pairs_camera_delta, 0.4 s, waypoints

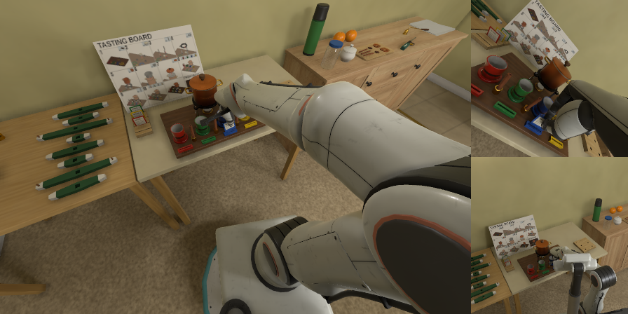R -23 -145 735, 11 41 91, -38 -83 41, 0, tips 22 58 177, 24 77 178, 9 64 89, -15 61 79, -31 59 72. Base. Camera 614, 0 -58 -82

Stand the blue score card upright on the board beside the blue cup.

position x=+0 y=+3 z=+4 rotation rx=+0.6 ry=+0.0 rz=+0.2 thumb thumb_x=+4 thumb_y=+16 thumb_z=-5 index index_x=+2 index_y=-16 index_z=-6 middle middle_x=+0 middle_y=+0 middle_z=+0 ring ring_x=+0 ring_y=+0 ring_z=+0 little little_x=+1 little_y=+0 little_z=+0 | base forward=+0 left=+0 turn_left=+0.0
